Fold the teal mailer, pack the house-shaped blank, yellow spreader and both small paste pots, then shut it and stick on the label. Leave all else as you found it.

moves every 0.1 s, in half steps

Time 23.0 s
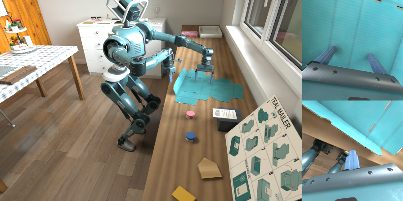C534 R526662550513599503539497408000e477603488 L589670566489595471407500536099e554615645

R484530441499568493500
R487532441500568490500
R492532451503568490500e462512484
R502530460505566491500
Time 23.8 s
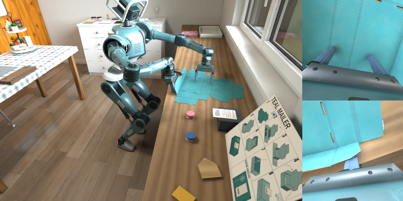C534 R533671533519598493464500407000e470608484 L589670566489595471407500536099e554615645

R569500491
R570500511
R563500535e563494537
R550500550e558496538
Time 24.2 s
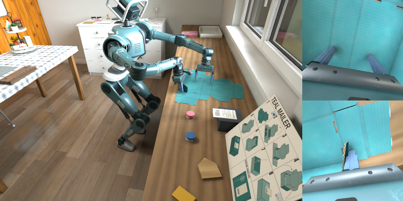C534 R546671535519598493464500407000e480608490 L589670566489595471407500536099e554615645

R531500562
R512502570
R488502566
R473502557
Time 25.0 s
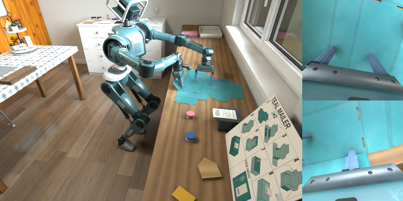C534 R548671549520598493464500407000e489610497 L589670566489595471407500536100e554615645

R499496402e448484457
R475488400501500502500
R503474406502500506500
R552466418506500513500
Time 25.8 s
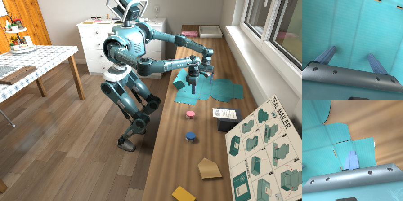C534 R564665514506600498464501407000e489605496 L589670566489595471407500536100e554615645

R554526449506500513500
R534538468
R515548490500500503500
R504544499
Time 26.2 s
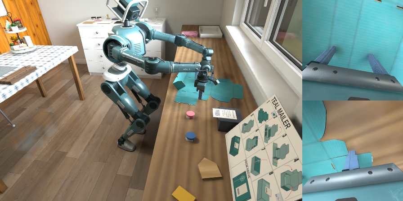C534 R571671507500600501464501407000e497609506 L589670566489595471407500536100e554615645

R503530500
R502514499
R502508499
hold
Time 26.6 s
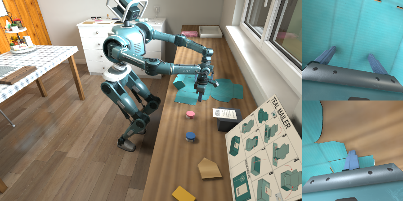C534 R571674508500600500464500407000e498610506 L589670566489595471407500536100e554615644

hold
R512506499
R520504500500498500500
R521504507
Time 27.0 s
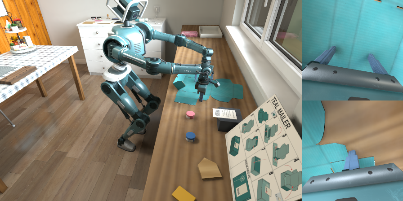C534 R574674507500600500465500406000e499610509 L589670566489595471407500536100e554615644

R514498514
R509474518e509482505
R512448521e508466504
R516438536
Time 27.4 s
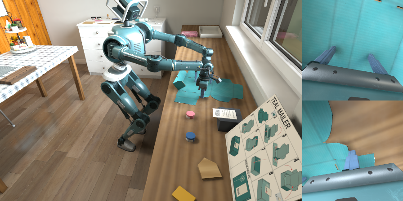C534 R575667510500600499464499407000e501607510 L589670566489595471407500536100e554615645

R519446546
R524462563
R527484570
R529506572
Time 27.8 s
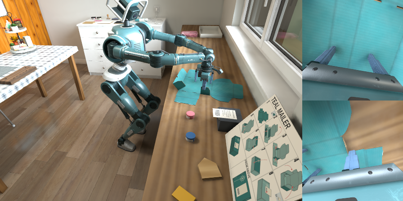C534 R580660522500600500465500406000e505603515 L589670566489595471407500536100e554615645

R525514564
R524526563500500497500
R523538555499500496500
R518552542498500494500
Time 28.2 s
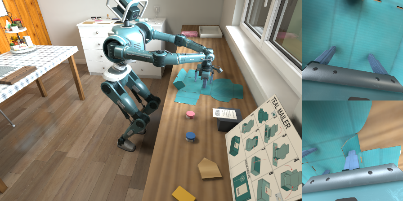C534 R584666534502600499465500406000e509605524 L589670566489595471407500536100e554615645

R514554527498500494500
R507536512
R503508500
R494462479501500504500
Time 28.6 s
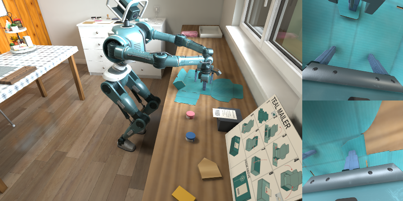C534 R585670536504600499465500406000e509609526 L589670566489595471407500536100e554615645

R484424457503500508500e493456472
R476412430503500508500e483450455
R471428421e475460446
R479458445
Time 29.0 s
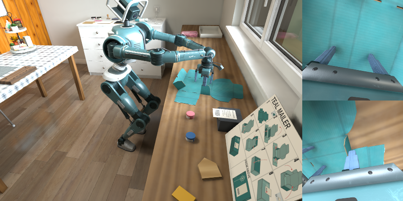C534 R580654522500600500465500406000e506600518 L589670566489595471407500536100e554615645

R493484478
hold
hold
hold
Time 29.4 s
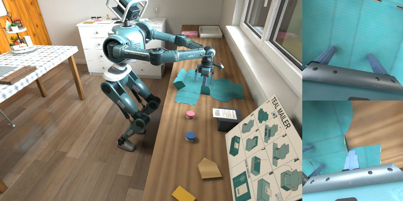C534 R579653521500600500465500406000e505599516 L589670566489595471407500536100e554615645

hold
R485484520506472498540 L492474516506500498460
R468466540511442494540 L487428536513496497460
R460462549511430491540 L477398559514480499460
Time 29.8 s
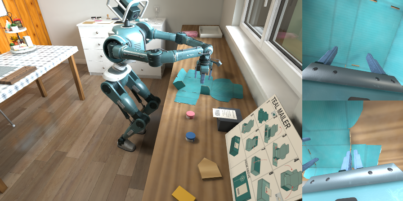C534 R575649527502600505490505401014e502599511 L587661570491597476406499534084e555611648

R462476555510430490540 L461406579518460504460
R469496558510430490540e479504473 L446432593521440507460e507458593
R473508559509430488540e485508481 L434446598519426508460e501460596
R477514561509430485540e489514486 L428470593515424503460
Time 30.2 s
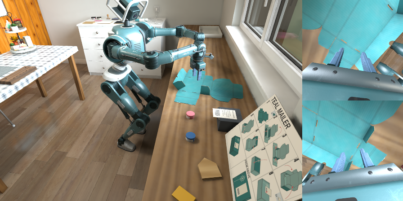C534 R569648539506599513540510409050e497599504 L576648589496599486401494489048e557602667

R478522563510430484540 L429490584512428499460
R485526558509430483500 L429504574511432494460
R488536556511430481500 L426506568509430493465
R494562551516432475500 L432510556505432491500
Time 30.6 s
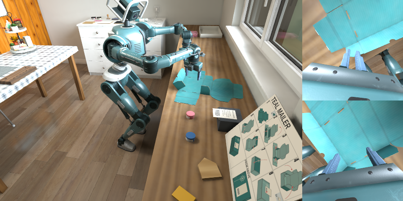C534 R565654551509596525580508441085e495605503 L561648604506600492418501443012e554601682

R496590544518434471500 L442520546503430490500
R498592527511456479500e483556495 L454546532495426491500
R499572511505480491500e490534500 L466572519487428490500
R501554502 L488584507487446493500
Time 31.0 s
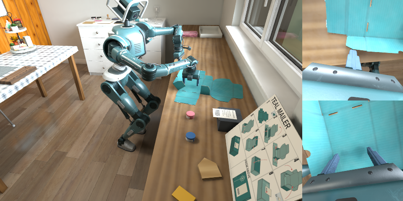C534 R565671556513593535594500465085e492616502 L552659610517598493456502410000e552605688

R500542500 L512580496491468495500
R500524500 L540558483e503518488
R501504502 L494478502501506502500e501486502
L475456510e499484511
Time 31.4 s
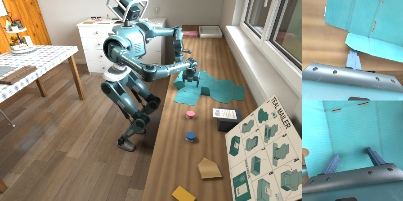C534 R565673556513593535594500465085e492617502 L553663609518598492461500408000e552608688

R500500500500500500500
hold
hold
hold
R503498495500506500500
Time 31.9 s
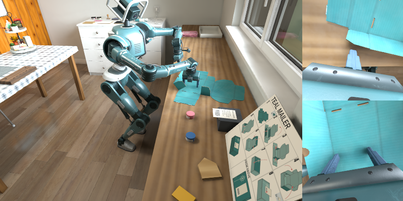C534 R565673556513593535594500465085e492618502 L553663610518598493460500408000e551608689

R507498489500512500500 L503504498
R505506491 L525526493500502500500
R502516496 L549548487499502498500
R502516499 L561542480
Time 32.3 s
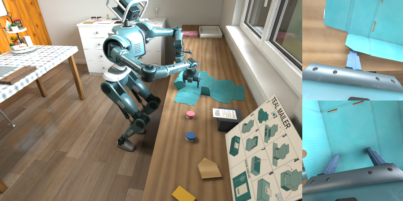C534 R566673555515593535592500460085e492618502 L558667608518598492460500408000e552610688

L564522475
R500516500500500500500 L568510470
L565502466
L551500455
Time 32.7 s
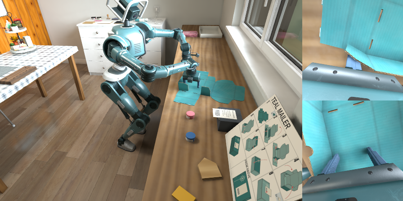C534 R566673555515592535592500460085e491618502 L571670603518598492459500409000e553611682

L537500443
L516500434e512498434
L497500431e509498434
L475500436e506500439
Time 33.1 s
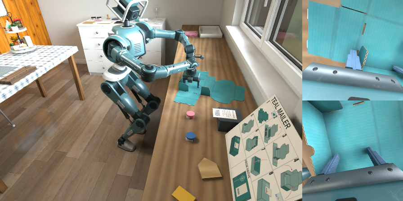C534 R566673555515592535592500460085e492618502 L575670590519598492460500409000e556611669

L459502445e503502452
L446502464
L444502481
L464500493
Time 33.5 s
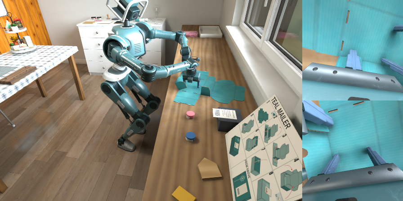C534 R566673555515592535592500460085e491618502 L565670582519598492460500409000e556612662

L493500501
L535502516
L571500536
L570496570
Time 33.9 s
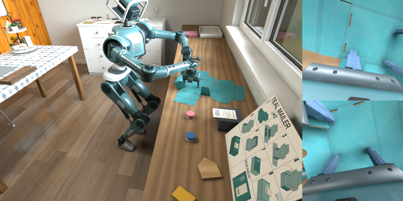C534 R566673555515592535592500460085e492618502 L570670585519598492460500409000e556612665

L549488588
L561476561502500506500
L592468519507500512500e504476486
L607474494510500515500e509474444
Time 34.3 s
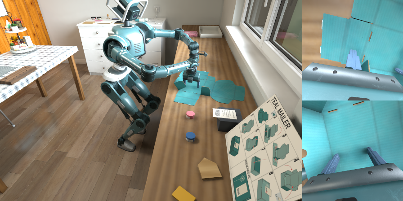C534 R566673555515592535592500460085e492618502 L584665597515599493460500409000e556609673

L608486491507500515500
L600498495506500513500
L582510497506500511500
L567518498506500508500
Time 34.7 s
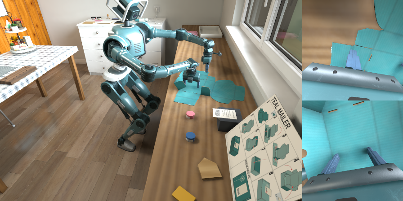C534 R566673555515592535592500460085e492618502 L605664596505600498459500409000e557607657

L557524498505500506500
L534536498
L513546497
L503542498
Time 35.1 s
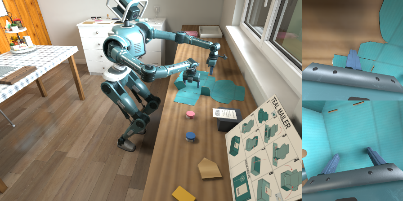C534 R566673555515592535592500460085e492618502 L612670596501600500459500409000e555610645

L502526499499500498500
L502516499
hold
hold
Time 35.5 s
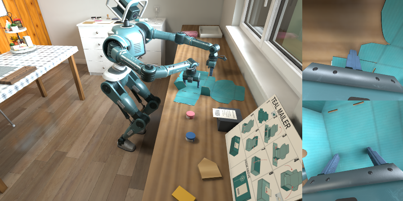C534 R566673555515592535592500460085e492618502 L612672596502600499459500409000e555611645

L504510492499500496500
L506502485498502494500
L503502478
L497496477
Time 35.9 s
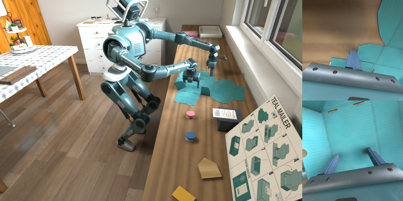C534 R566673555515592535592500460085e491618502 L613672593504600498458500409000e555611644

L494474482
L491448476
L486438466
L480444455
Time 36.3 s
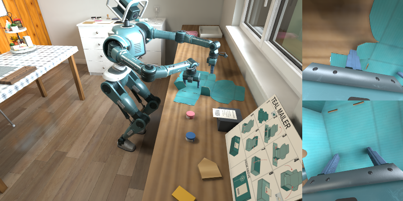C534 R566673555515593535592500460085e492618502 L612663590505600499459501409000e555607643

L474462441e491474466
L470482432497500500500
L469502428496500495500
L471510434497500492500
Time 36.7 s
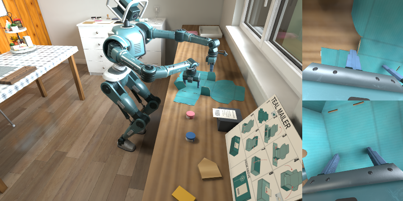C534 R566673555515592535592500460085e491618502 L606658578506600497459500409000e553603636

L473524440497500492500
L477538445497500492500
L483550460497500492500
L488554471
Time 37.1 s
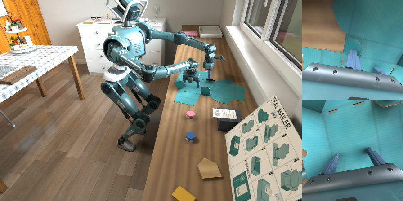C534 R566673555515592535592500460085e491618502 L601664567512599495459501409000e551607631

L494538487498500497500
L500508497
L512460521501500504500
L523422543505500509500
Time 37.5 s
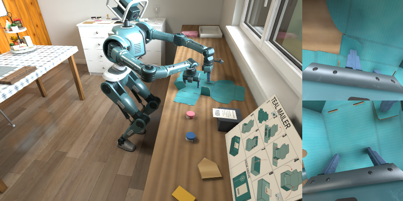C534 R566673555515592535592500460085e491618502 L600666567512599495459500409000e551608631

L532414566506500511500e515450529
L535428577504500512500e514456537
L526458556
hold
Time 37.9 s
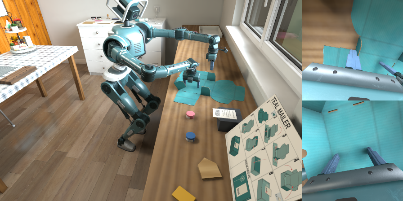C534 R566673555515592535592500460085e491618502 L607651580506600497459500409000e553600638

hold
hold
hold
hold
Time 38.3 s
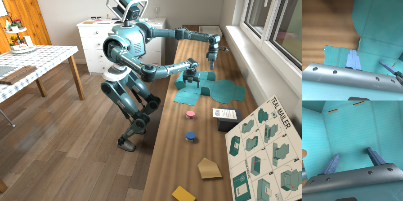C534 R566673555515592535592500460085e491618502 L607651580506600497459500409000e553600637

hold
L504504499
hold
L502502499
